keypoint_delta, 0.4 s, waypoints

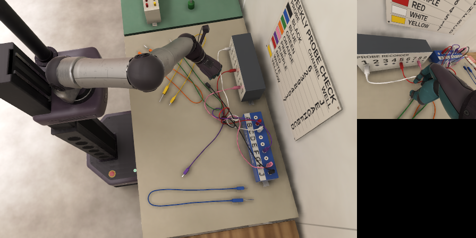R 97 1060 595, 5 97 24, 85 9 -53, 11, tips 15 27 124, 16 63 126, 6 43 74, -10 40 66, -21 39 59. Base. Camera 1168, -5 94 33, 100 5 0

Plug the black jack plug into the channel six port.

R506506492468505466487503500t500498500i499506499m500500501r500500500l500500500 B500500500
